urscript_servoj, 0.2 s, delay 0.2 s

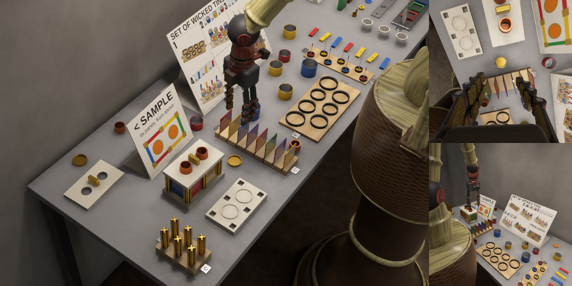R joints -40 17 31 99 0 33 -42, 431 341 226, 0 -1 -100, 99 -13 0, 62. Torso joints 417. Base. Camera -293 1305 1398, 43 -52 -74, -75 -66 2
servoj([-0.7065, 0.3037, 0.5401, 1.7196, -0.0082, 0.5806, -0.7321])
rq_move(136)
set_torso([0.417])
set_base([0.000, 0.000, 0.0000])

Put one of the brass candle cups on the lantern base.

servoj([-0.7066, 0.3117, 0.5425, 1.7169, -0.0079, 0.5721, -0.7322])
set_torso([0.385])
